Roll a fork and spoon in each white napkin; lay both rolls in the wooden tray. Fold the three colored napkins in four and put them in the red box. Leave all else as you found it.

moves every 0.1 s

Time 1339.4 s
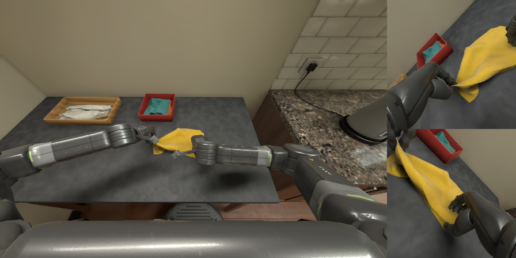C553 R505645325500600503485497599038t515520624i521573626m504573626r487574622l473575609e588602293 L451637333501600500483500402000t516462625i522449626m509449627r488453622l473451609e378576272 E500553

hold
Rt501501501
hold
hold
hold
Rt501501500
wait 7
Rt501506500i500494500m500494500r500495500l500496500
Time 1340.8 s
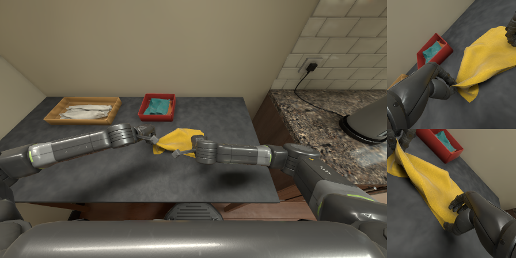C553 R505645325500600502485498599038t515521625i521573626m504573626r487573622l472575609e588601293 L451637333501600500483500402000t516462625i522449626m509449627r488453622l473451609e378576272 E500553

Rt500506500
R501502500t500506500i500494500m500494500r500494500l500496500
Rt500506500i500494500m500494500r500494500l500495500
Rt500506500i500494500m500494500r500494500l500495500
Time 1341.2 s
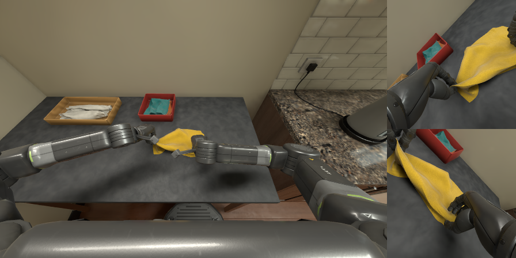C553 R505645325500600502485498599024t515526625i521565626m504565626r487565622l472569609e588601293 L451637333501600500483500402000t516462625i522449626m509449627r488453622l473451609e378576272 E500553

Rt500506500i500493500m500494500r500494500l500495500
Rt500507499i500493499m500493499r500494500l500495500
Rt500502499i500492499m500493499r500494500l500494500
Ri500494499m500493499r500494500l500494500
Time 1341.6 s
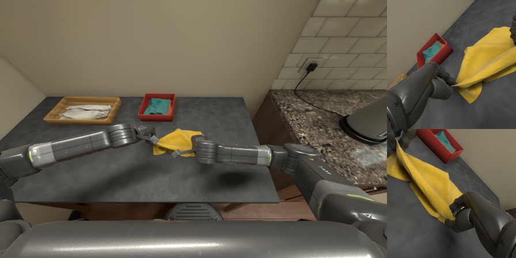C553 R505645325500600502485498599014t515530625i521558625m504559626r487559622l472563609e588601293 L451637333501600500483500402000t516462625i522449626m509449627r488453622l473451609e378576272 E500553

Ri500495500m500494500r500494500l500494500
Ri500495500m500494500r500494500l500494500
Ri500495500m500494500r500494500l500494500
Ri500494499m500494499r500494499l501494500
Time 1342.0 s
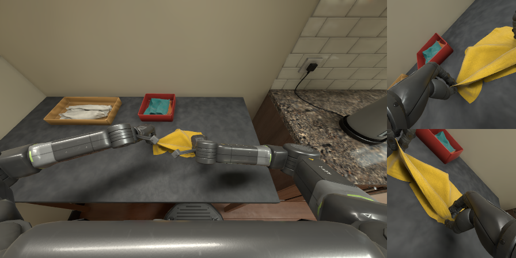C553 R505645325500600502485498599010t515528624i521552626m504552626r487551622l472555610e588601293 L451637333501600500483500402000t516462625i522449626m509449627r488453622l473451609e378576272 E500553

R502502498499500500500t500503500m500496499l501494500
Rt501517496i499493497m501496498
Rt503530490i498486494m501493496
R501503499t505538484i498481491m501490495
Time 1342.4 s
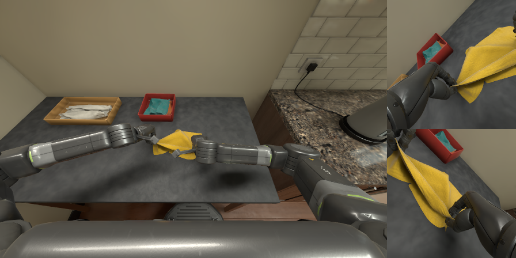C553 R505645325500600502485498599002t515532624i519549625m504549625r487547621l473549610e588601293 L451637333501600500483500402000t516462625i522449626m509449627r488453622l473451609e378576272 E500553

Rm501490495
Rt505534484i501481491
Rt504535483i499480490m500489494
hold
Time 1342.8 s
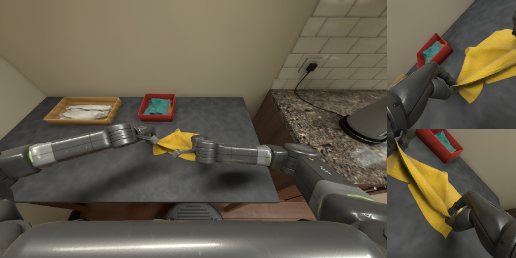C553 R505645325500600502485498599000t516533624i521549625m508549626r487548622l473549610e588601293 L451637333501600500483500402000t516462625i522449626m509449627r488453622l473451609e378576272 E500553

R501502498
hold
Rr501499500
Rm497488494
hold
R501503499
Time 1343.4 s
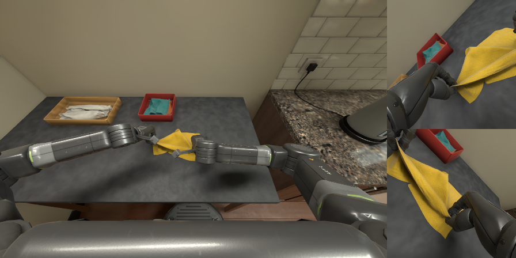C553 R505645325500600502485498599000t515534624i521549625m505549626r488548622l473549610e588601293 L451637333501600500483500402000t516462625i522449626m509449627r488453622l473451609e378576272 E500553

Ri498480490
R502502499t504536483
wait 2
R502495500 L501495498
R501488501 L501492497500499500500
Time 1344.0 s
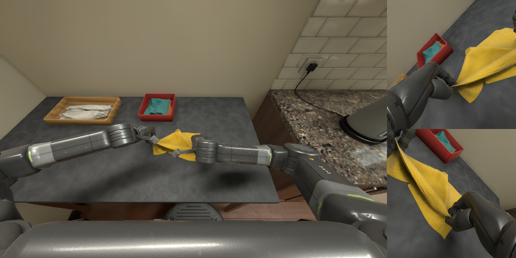C553 R505645325500600501485498599000t515534624i521549625m504548626r488547622l473549610e588601293 L451637333501600500483500402000t516462625i522449626m509449627r488453622l473451609e378576272 E500553

R501482503 L501489497
R501479503 L501489497500498501500
R501478503 L501487498e499493503
R501477503 L502486499
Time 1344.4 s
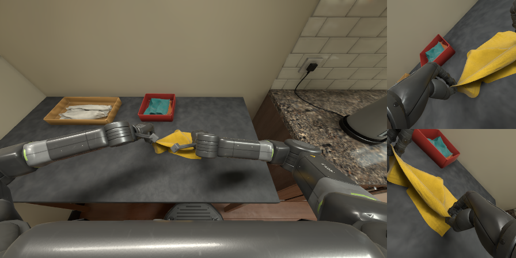C553 R505637326500600501485499599000t515534624i521549625m504548626r488547622l473549610e588599295 L451633332500600500485500401000t516462625i522449626m509449627r488453622l473451609e377574272 E500553

R502477505 L503483500
R504475506 L504481501
R505474505e502485509 L505478501
R507472506 L506477502500499500500
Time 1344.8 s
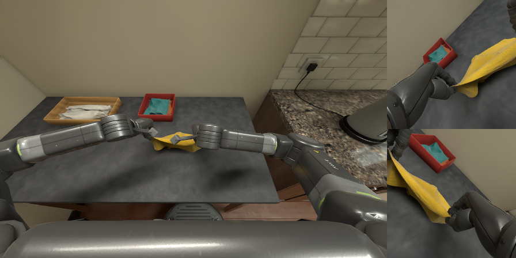C553 R506627329500600501485499599000t515534624i521549625m504548626r488547622l473549610e588595298 L453625333500600500485500401000t516462625i522449626m509449627r488453622l473451609e377572274 E500553

R508471507499500500500 L507475503
R509470508 L508474504
R510469509 L509472504
R511469510 L510471504
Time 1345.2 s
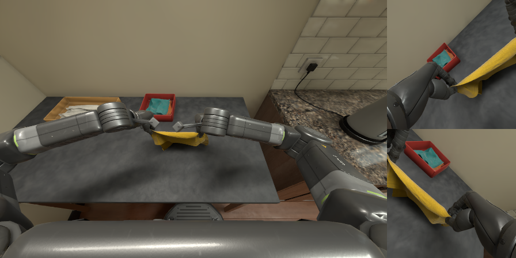C553 R509617332500600501485499599000t515534624i521549625m504548626r488547622l473549610e589589301 L455616334500600500486500401000t516462625i522449626m509449627r488453622l473451609e379569277 E500553

R512470511 L510472505
R512470511499500500500 L511472506500499500500
R513469512 L512470508e511489518
R515468513 L514469510e511488519
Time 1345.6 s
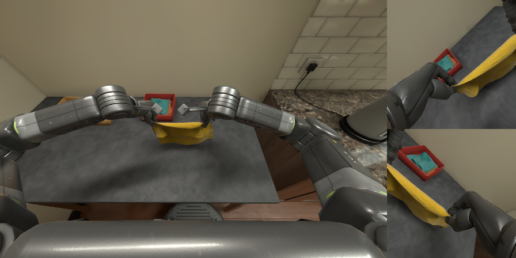C553 R514603337500600500485500599000t515534624i521549625m504548626r488547622l473549610e591582303 L459604337500600500486500401000t516462625i522449626m509449627r488453622l473451609e382566283 E500553

R516470514 L515470512e513486520
R518471515 L517470514e515488521
R518474515 L517473515
R518477516 L517476516
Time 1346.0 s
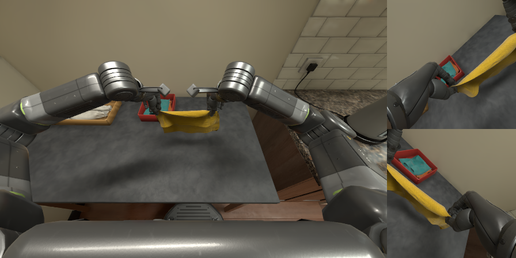C553 R520593343500600499485500599000t515534624i521549625m504548626r488547622l473549610e595576304 L465593343500600500486500401000t516462625i522449626m509449627r488453622l473451609e388561292 E500553

R516482516 L516481516
R515486516 L514485516
R514489517 L513489516
R513492517e508492498 L512493516
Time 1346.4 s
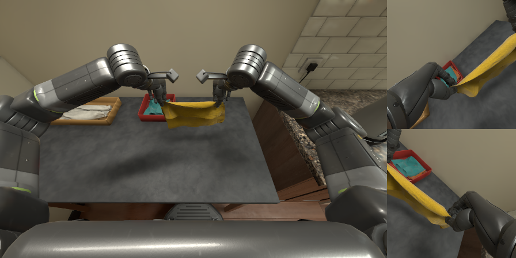C553 R526588350500600499485501599000t515534624i521549625m504548626r488547622l473549610e598572303 L471588350500600499486499401000t516462625i522449626m509449627r488453622l473451609e395559298 E500553

R512494518501500500500 L512494517
R511495518 L511495518
R510496518 L511495518
R510496518 L510497518
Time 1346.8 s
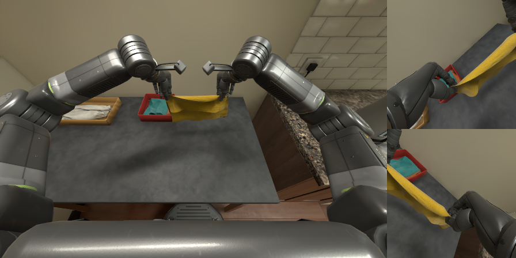C553 R530586358500600500485500599000t515534624i521549625m504548626r488547622l473549610e599570303 L475586357500600499486499401000t516462625i522449626m509449627r488453622l473451609e400558302 E500553

R510497518 L509498518
R509498516 L508498517
R505498510 L505498511
hold
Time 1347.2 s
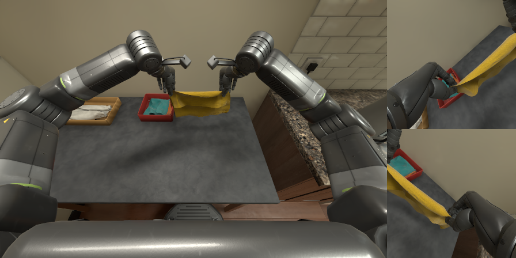C553 R533586363500600500485500599000t515534624i521549625m504548626r488547622l473549610e599569303 L478586363500600499486499401000t516462625i522449626m509449627r488453622l473451609e405558305 E500553

hold
hold
R500499499
hold
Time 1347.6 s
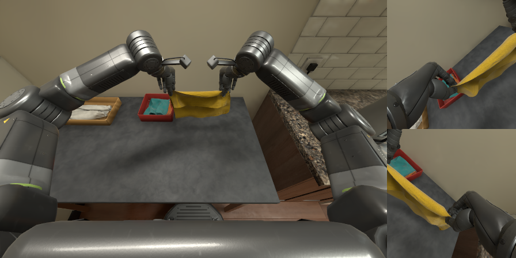C553 R533586363500600500485500599000t515534624i521549625m504548626r488547622l473549610e600569303 L478586363500600500486500401000t516462625i522449626m509449627r488453622l473451609e405558305 E500553

L500499498
L499499498
hold
hold
